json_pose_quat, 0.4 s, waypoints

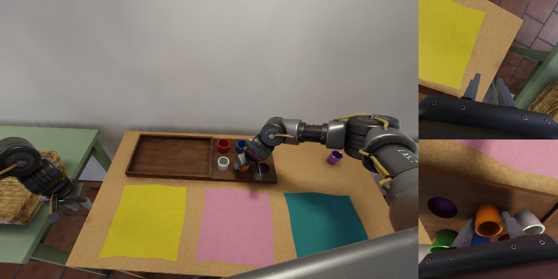R 544 -260 828, 30 5 -95, -18 98 0, 62. L 460 360 891, 0 0 -100, 9 100 0, 35. Base. Head -12 50. Camera 126 -16 1545, 63 -13 -77, -21 -98 0
{"right": {"position": [0.544, -0.260, 0.828], "rotation": [0.156, -0.087, 0.984, 0.014], "gripper": 0.062}, "left": {"position": [0.460, 0.360, 0.891], "rotation": [0.000, 0.043, 0.999, -0.001], "gripper": 0.035}, "base": [0.000, 0.000, 0.000], "head": [-0.210, 0.872]}

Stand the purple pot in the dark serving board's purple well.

{"right": {"position": [0.542, -0.271, 0.877], "rotation": [0.156, -0.083, 0.984, 0.013], "gripper": 0.067}}
